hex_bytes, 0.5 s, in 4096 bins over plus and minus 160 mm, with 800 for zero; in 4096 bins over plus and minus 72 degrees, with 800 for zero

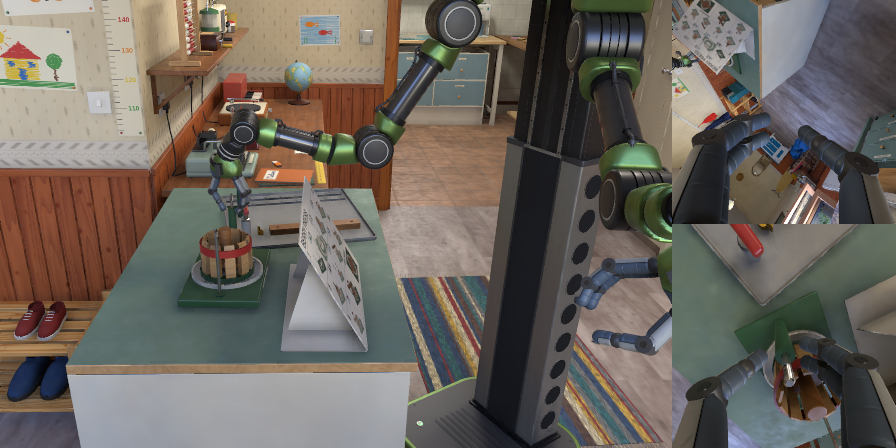R -278 623 1566, 8 100 -2, 94 -8 -34, 34, tips 0 -27 145, 12 25 147, -12 25 146. L 329 395 644, -67 64 37, 13 59 -80, 30, tips 0 24 145, 12 -23 147, -12 -23 147. Base. Camera 790, 1 39 92, 100 -2 0

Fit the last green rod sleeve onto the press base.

9A977355C8057F8869A9F8008008008007F280180080780E800800800800800800C38800800800800800800800800800800800800
